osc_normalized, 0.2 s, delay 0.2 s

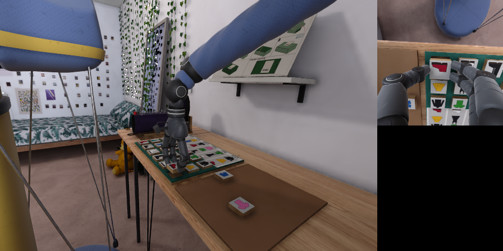R 354 -260 796, 0 0 -100, 18 98 0, 44, tips 0 -34 176, 15 33 178, -15 33 178. Camera -16 -719 1083, 66 71 -23, 74 -68 4

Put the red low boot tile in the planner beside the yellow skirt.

[0.001, 0.002, 0.000, 0.000, 0.000, 0.000, 0.62, 0.000, 0.000, 0.000, 0.000, 0.000, 0.000, 0.000, 0.000, 0.000]
